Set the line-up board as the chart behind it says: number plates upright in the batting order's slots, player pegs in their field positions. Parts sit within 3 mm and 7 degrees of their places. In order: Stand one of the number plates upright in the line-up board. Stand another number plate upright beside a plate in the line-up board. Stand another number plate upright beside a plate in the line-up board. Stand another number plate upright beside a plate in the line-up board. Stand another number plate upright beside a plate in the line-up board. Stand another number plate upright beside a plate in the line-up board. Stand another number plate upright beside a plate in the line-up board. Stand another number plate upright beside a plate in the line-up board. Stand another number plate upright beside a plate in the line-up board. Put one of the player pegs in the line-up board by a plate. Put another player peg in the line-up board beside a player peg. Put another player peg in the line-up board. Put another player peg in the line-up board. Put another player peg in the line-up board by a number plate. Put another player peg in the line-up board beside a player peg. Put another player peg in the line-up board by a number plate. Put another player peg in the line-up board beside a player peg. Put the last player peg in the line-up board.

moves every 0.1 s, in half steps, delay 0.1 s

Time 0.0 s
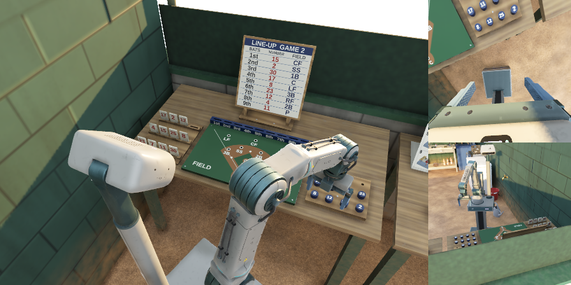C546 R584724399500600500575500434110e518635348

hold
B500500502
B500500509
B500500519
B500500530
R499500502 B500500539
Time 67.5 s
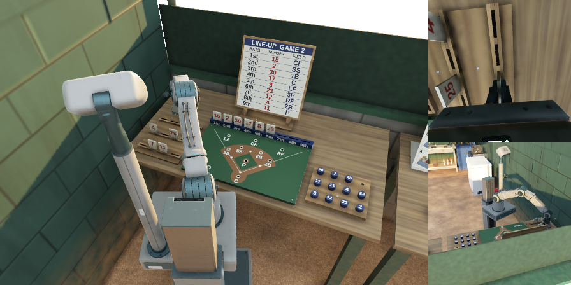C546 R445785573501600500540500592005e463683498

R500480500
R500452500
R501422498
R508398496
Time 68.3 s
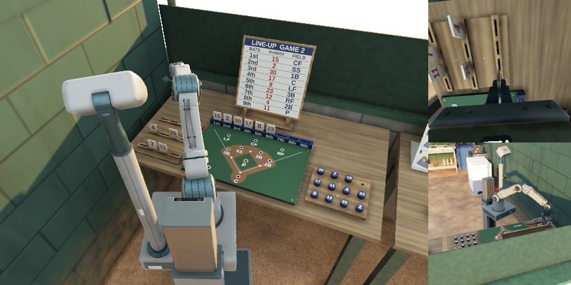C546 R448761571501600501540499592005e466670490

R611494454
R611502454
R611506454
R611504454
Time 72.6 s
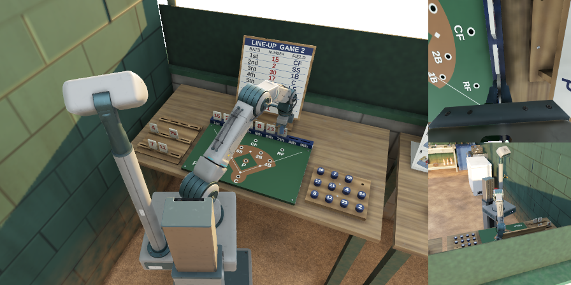C546 R574781538500600500540500592005e528677477

R500502500500500500521
hold
hold
hold
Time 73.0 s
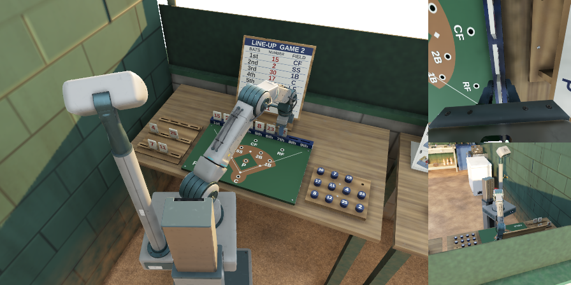C546 R574781538500600500540500592026e528677477

R500496500
R500486500
R500470500
R498442499
R490422500
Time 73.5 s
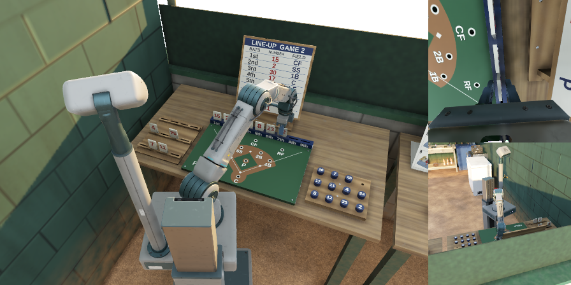C546 R574779538500600500540500592026e528676476

R456432504
R417458511
R392484516
R386498514
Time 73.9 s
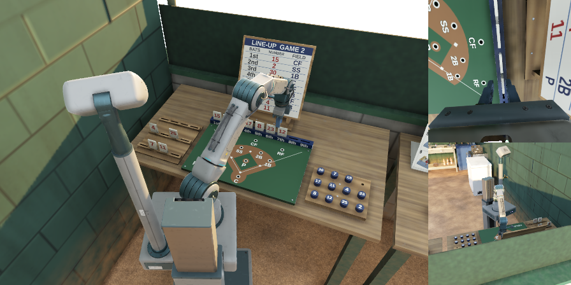C546 R566766538500600500540500592026e521667473

R386504514
R386504514
R385504516
R386506514
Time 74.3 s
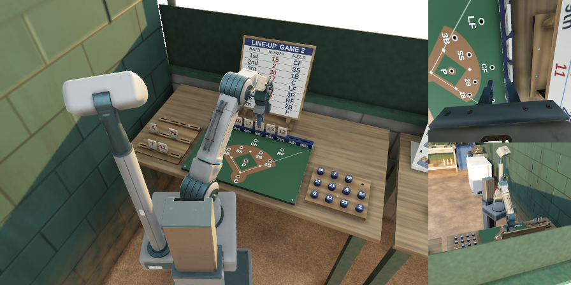C546 R543766542500600500540500592026e510661474

R386506514
R386506514
R386504514
R386504514
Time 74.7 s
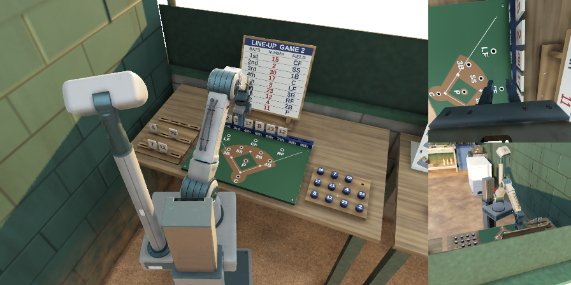C546 R520767545500600500540500592026e500658475

R386504514
R386506514e441498513
R386504514
R385504516
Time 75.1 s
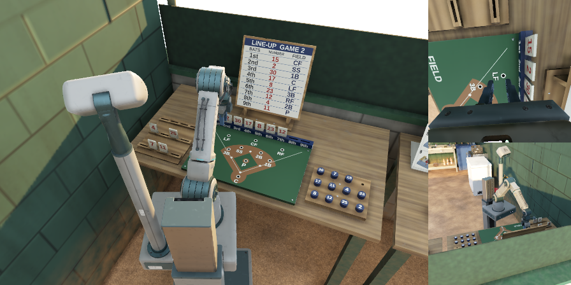C546 R500768548501600500540500592026e489657477

R385504516
R386506514
R386506514
R388504516
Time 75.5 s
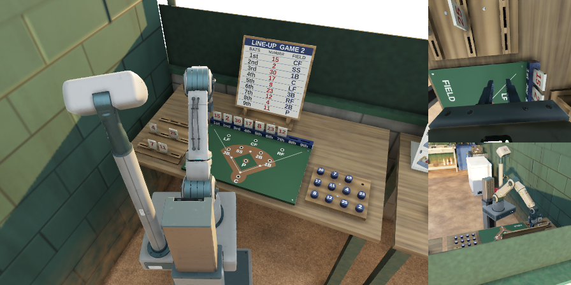C546 R474769551501600500540500592026e478658480

R388504516
R386504514
R386504514
R386506514
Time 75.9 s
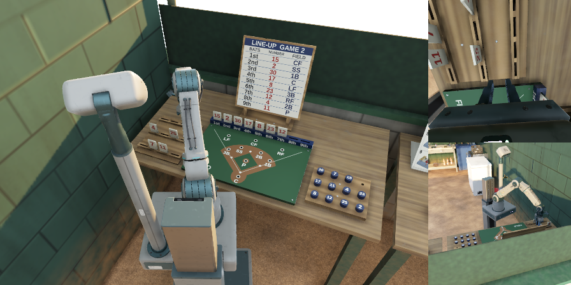C546 R454770554501600500540500592026e467662483

R388506516
R386506514
R388504516
R392504513
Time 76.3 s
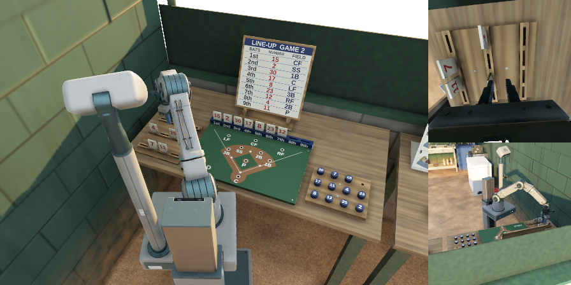C546 R428771557501600500540500592026e455668486

R404506512
R423508510
R449510507
R472512505
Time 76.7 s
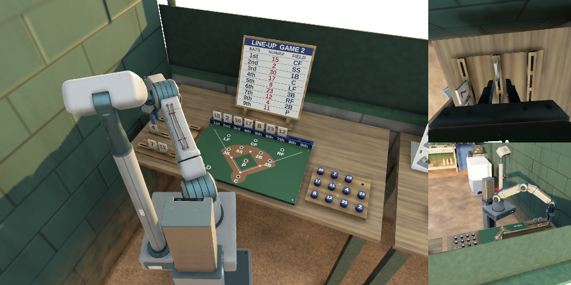C546 R409773560501600500540499592026e445676488

R489508502
hold
hold
hold
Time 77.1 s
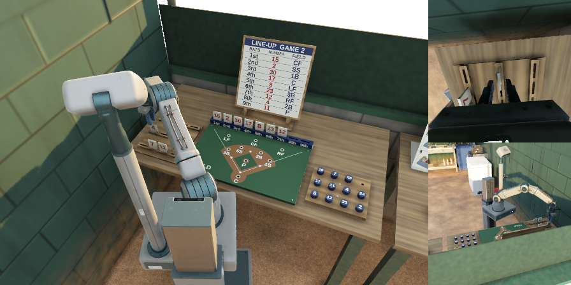C546 R405774560501600500540499592026e443679489

hold
R500510500
R500524500500500500497
R501542498
R501548498
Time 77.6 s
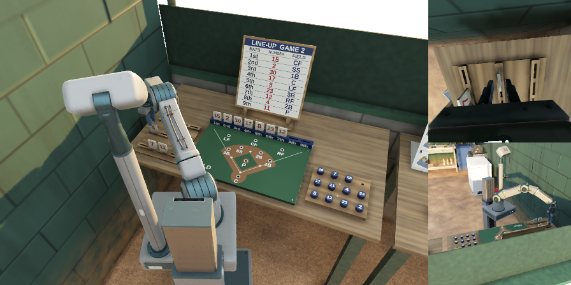C546 R405775560501600500540499592026e443680490

R501542498
R500528500
R501514503500500500500
hold
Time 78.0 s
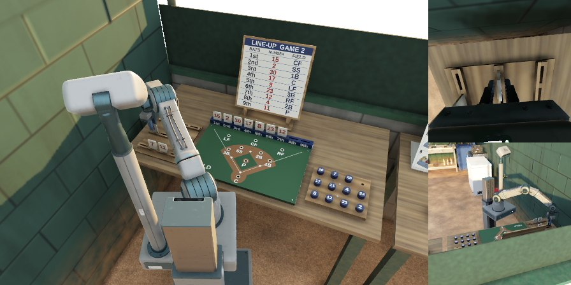C546 R405784560501600500540500592023e442683492

hold
R501498498
R501498498500500500477
hold
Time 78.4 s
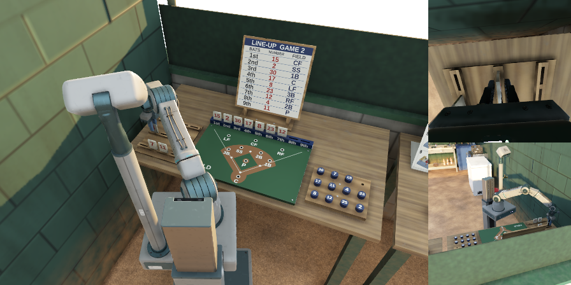C546 R405785560501600500540500592023e442684492

R500500500
hold
R500492500
R500478500
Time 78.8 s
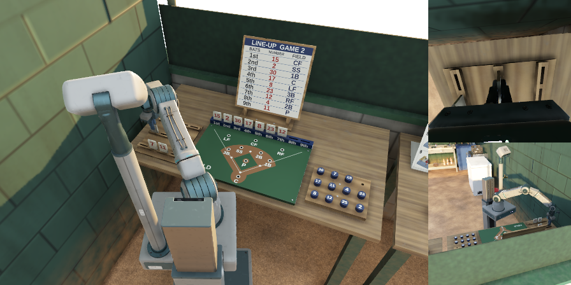C546 R405785560501600500540500592005e442684492

R500452500
R498422499
R507400497
R519390494
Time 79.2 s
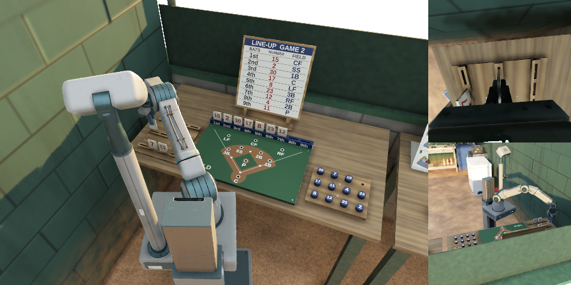C546 R405774560501600500540499592005e443680490

R548410487
R581444480
R607476474
R618494472
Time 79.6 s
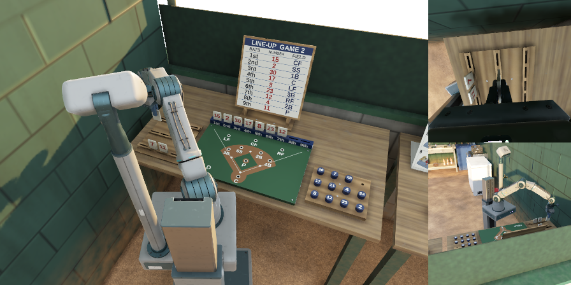C546 R416758557501600500540500592005e450668484

R617500471e552454470
R617504471
R617502471
R618502472
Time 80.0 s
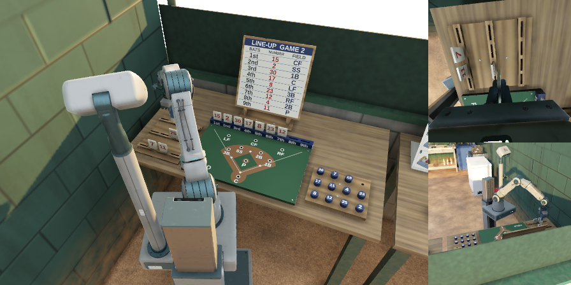C546 R437758552500600500540500592005e461658478

R618502472
R618502472
R617502471
R617502471
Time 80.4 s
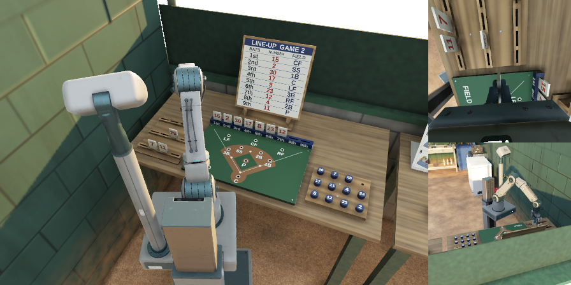C546 R461759546500600500540500592005e472652473

R617504471
R618502472
R618502472
R616502472
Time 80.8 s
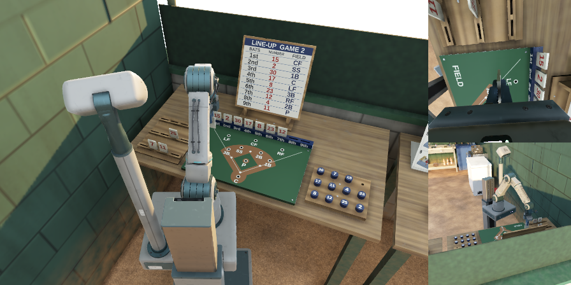C546 R487759540500600500540500592005e482649468

R616502472
R617502471
R618502472
R618502472
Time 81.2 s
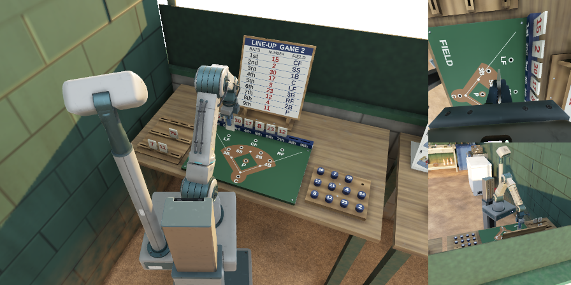C546 R511760534500600500540500592005e491648465

R617502473
R617502471
R617502471
R617502471
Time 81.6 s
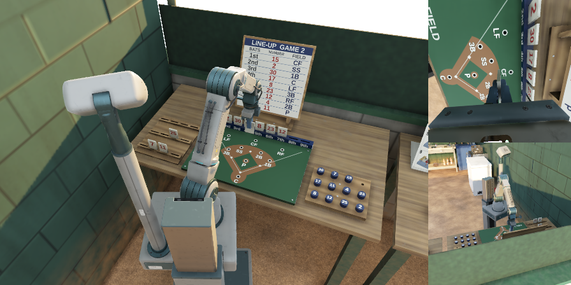C546 R535760528500600500540500592005e501650464

R617504473
R619506477
R619508485
R619510492e556542514
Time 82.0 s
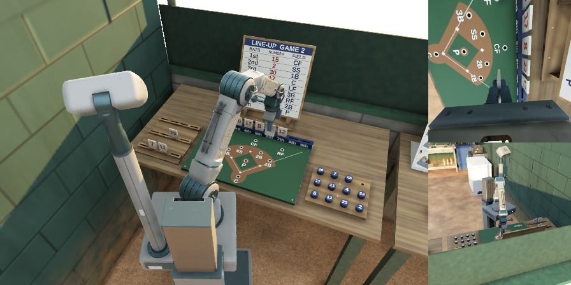C546 R558761523500600499540501592005e513654463

R615516508
R607524532
R588536545
R563548546
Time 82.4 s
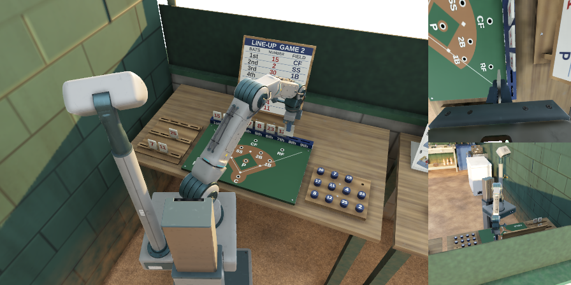C546 R581765526500600499540501592005e525665467

R536548532
R515538517
R503522507
R499510502
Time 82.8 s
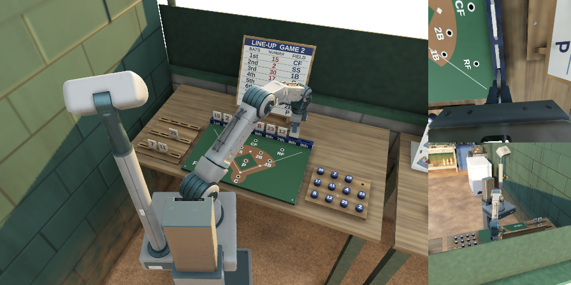C546 R588774531500600499540501592005e532677473

hold
hold
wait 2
R500502500
R500506500
